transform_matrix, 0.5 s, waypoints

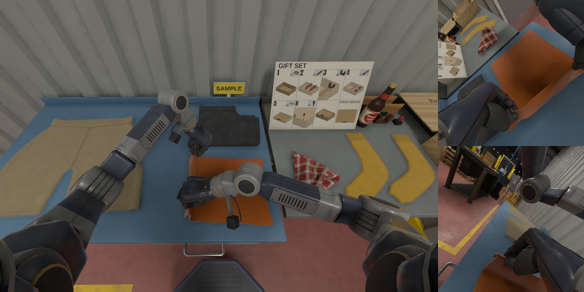R 322 97 918, 0 31 -95, 5 95 31, 0, tips 15 39 125, 22 51 126, 4 52 126, -12 47 122, -27 49 109. L 525 89 917, 0 30 -95, 5 95 30, 0, tips 17 -38 124, 22 -53 126, 4 -48 125, -12 -47 122, -27 -49 109. Base. Head 0 53. Camera 109 1 1507, 60 0 -80, 0 -100 0
right matrix: -0.999 0.052 0.001 0.322 0.050 0.951 0.306 0.097 0.015 0.305 -0.952 0.918; gripper: 0.000; thumb: 0.015 0.039 0.125; index: 0.022 0.051 0.126; middle: 0.004 0.052 0.126; ring: -0.012 0.047 0.122; little: -0.027 0.049 0.109
left matrix: -0.999 0.045 0.002 0.525 0.044 0.953 0.300 0.089 0.011 0.299 -0.954 0.917; gripper: 0.000; thumb: 0.017 -0.038 0.124; index: 0.022 -0.053 0.126; middle: 0.004 -0.048 0.125; ring: -0.012 -0.047 0.122; little: -0.027 -0.049 0.109
base: 0.000 0.000 0.000
head: 0.001 0.918

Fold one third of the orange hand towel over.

right matrix: -0.999 0.052 0.000 0.322 0.050 0.951 0.305 0.097 0.016 0.305 -0.952 0.918; thumb: 0.021 0.081 0.100; index: 0.018 0.026 0.113; middle: 0.005 0.039 0.119; ring: -0.012 0.048 0.122
left matrix: -0.999 0.046 0.003 0.523 0.044 0.953 0.299 0.087 0.011 0.299 -0.954 0.917; thumb: 0.021 -0.078 0.101; index: 0.019 -0.028 0.114; middle: 0.005 -0.035 0.118
head: 0.002 0.917
